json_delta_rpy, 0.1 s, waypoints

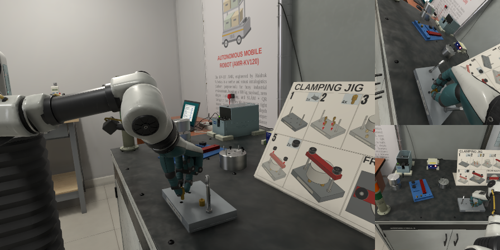R 439 -603 38, 8 -1 -100, 81 59 6, 3, tips 15 37 124, 24 54 125, 6 56 126, -10 43 56, -22 42 51. Base. Camera 221 -1089 282, 44 88 -19, 89 -46 -6

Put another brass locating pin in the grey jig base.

{"arm": {"position": {"x": -1.7, "y": 1.6, "z": -3.2}, "grip": 0.00, "thumb": {"thumb_x": 1.7, "thumb_y": 14.6, "thumb_z": -5.5}, "index": {"index_x": -1.4, "index_y": -5.8, "index_z": -3.1}, "middle": {"middle_x": -0.3, "middle_y": -7.8, "middle_z": -3.4}, "ring": {"ring_x": 0.7, "ring_y": -0.5, "ring_z": -0.2}, "little": {"little_x": 0.4, "little_y": 0.0, "little_z": -0.1}}, "base": {"forward": 0.1, "left": 0.1, "turn_left": 0.0}}
